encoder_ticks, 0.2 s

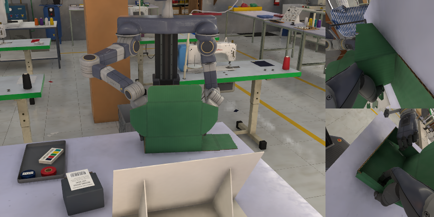R joints 30 80 -100 72 99 -65 -57, 518 -120 29, 6 -30 -95, -7 95 -31, 13, tips 16 31 123, 22 59 122, 5 59 122, -10 43 56, -22 42 51. L joints 84 9 -90 103 46 -46 -110, 531 120 41, 86 8 -51, -10 99 0, 0, tips 18 -40 106, 20 -53 108, 6 -45 63, -10 -43 56, -22 -42 51. Torso joints 648. Base. Camera 1942 -94 732, -93 3 -36, 4 100 0
2394,2963,914,2865,3172,1308,1398,13,16,31,123,22,59,122,5,59,122,-10,43,56,-22,42,51,3006,2150,1028,3220,2573,1527,797,0,18,-40,106,20,-53,108,6,-45,63,-10,-43,56,-22,-42,51,648,0,0,2048

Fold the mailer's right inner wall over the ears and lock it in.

2396,2966,912,2872,3164,1313,1401,12,16,31,123,22,58,122,5,59,122,-10,43,56,-22,42,51,3036,2150,994,3190,2617,1574,724,0,19,-55,95,22,-38,97,6,-44,62,-11,-42,56,-22,-41,51,647,0,0,2048
